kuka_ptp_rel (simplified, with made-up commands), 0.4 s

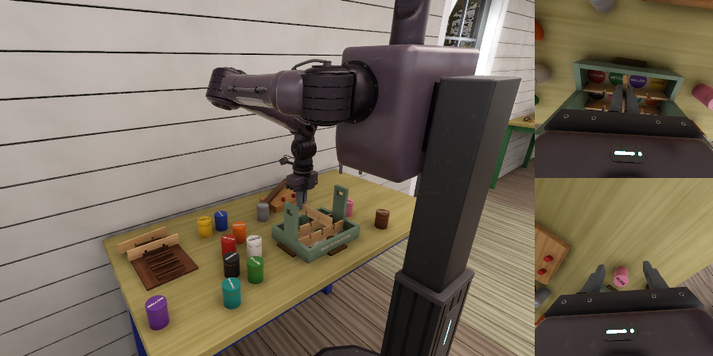R joints 102 67 -121 120 -71 -5 3, 377 -287 153, 0 0 -100, -67 -75 0, 68. L joints 91 13 -116 110 -65 -8 7, 341 17 102, 0 0 -100, 5 -100 0, 5. Torso joints 831. Base. Camera -340 669 575, 75 -55 -37, -60 -80 0

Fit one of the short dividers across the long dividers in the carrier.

R: PTP_REL {A1 0.00, A2 0.06, A3 -0.02, A4 0.01, A5 0.02, A6 -0.01, A7 -0.05}
L: PTP_REL {A1 -2.79, A2 -3.00, A3 -1.47, A4 -2.93, A5 1.37, A6 -1.85, A7 -1.56}
L: GRIP(0.0)
